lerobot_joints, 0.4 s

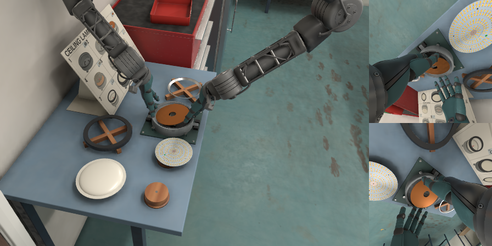R joints 20 30 -88 93 57 -61 137, 121 4 122, -48 74 -48, -13 -60 -79, 40, tips 68 88 87, 33 138 103, 6 148 109, -22 137 106. L joints -31 31 -37 100 58 -45 122, 111 36 135, 16 -96 -24, 44 -15 89, 41, tips 69 -88 86, 33 -138 102, 6 -150 105, -22 -139 103. Torso joints 702. Base. Camera 826 456 825, -63 -34 -69, -52 85 5
{"right_j1.pos": 19.9, "right_j2.pos": 29.6, "right_j3.pos": -88.5, "right_j4.pos": 92.7, "right_j5.pos": 57.4, "right_j6.pos": -61.4, "right_j7.pos": 137.4, "right_grip.pos": 42, "right_thumb_x.pos": 68.4, "right_thumb_y.pos": 87.7, "right_thumb_z.pos": 86.8, "right_index_x.pos": 33.0, "right_index_y.pos": 137.9, "right_index_z.pos": 102.7, "right_middle_x.pos": 5.6, "right_middle_y.pos": 147.7, "right_middle_z.pos": 108.7, "right_ring_x.pos": -21.5, "right_ring_y.pos": 137.2, "right_ring_z.pos": 105.9, "left_j1.pos": -30.8, "left_j2.pos": 31.2, "left_j3.pos": -37.0, "left_j4.pos": 99.9, "left_j5.pos": 58.1, "left_j6.pos": -44.5, "left_j7.pos": 122.1, "left_grip.pos": 43, "left_thumb_x.pos": 68.6, "left_thumb_y.pos": -87.6, "left_thumb_z.pos": 86.4, "left_index_x.pos": 32.9, "left_index_y.pos": -138.2, "left_index_z.pos": 102.5, "left_middle_x.pos": 5.7, "left_middle_y.pos": -149.7, "left_middle_z.pos": 105.1, "left_ring_x.pos": -21.8, "left_ring_y.pos": -139.4, "left_ring_z.pos": 102.9, "t1.pos": 701.7, "forward.pos": 0.0, "left.pos": 0.0, "turn_left.pos": 0.0}

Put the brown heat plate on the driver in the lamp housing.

{"right_j1.pos": 20.0, "right_j2.pos": 29.2, "right_j3.pos": -88.6, "right_j4.pos": 92.4, "right_j5.pos": 56.7, "right_j6.pos": -61.9, "right_j7.pos": 138.3, "right_grip.pos": 42, "right_thumb_x.pos": 68.5, "right_thumb_y.pos": 87.5, "right_thumb_z.pos": 87.0, "right_index_x.pos": 33.3, "right_index_y.pos": 137.6, "right_index_z.pos": 102.9, "right_middle_x.pos": 5.5, "right_middle_y.pos": 148.5, "right_middle_z.pos": 106.8, "right_ring_x.pos": -22.4, "right_ring_y.pos": 139.2, "right_ring_z.pos": 102.9, "left_j1.pos": -28.9, "left_j2.pos": 27.0, "left_j3.pos": -38.5, "left_j4.pos": 102.2, "left_j5.pos": 39.3, "left_j6.pos": -54.1, "left_j7.pos": 140.5, "left_grip.pos": 42, "left_thumb_x.pos": 68.8, "left_thumb_y.pos": -87.4, "left_thumb_z.pos": 86.4, "left_index_x.pos": 33.2, "left_index_y.pos": -137.6, "left_index_z.pos": 102.2, "left_middle_x.pos": 5.7, "left_middle_y.pos": -147.9, "left_middle_z.pos": 108.1, "left_ring_x.pos": -21.8, "left_ring_y.pos": -139.6, "left_ring_z.pos": 102.8, "t1.pos": 702.6, "forward.pos": 0.0, "left.pos": 0.0, "turn_left.pos": 0.0}
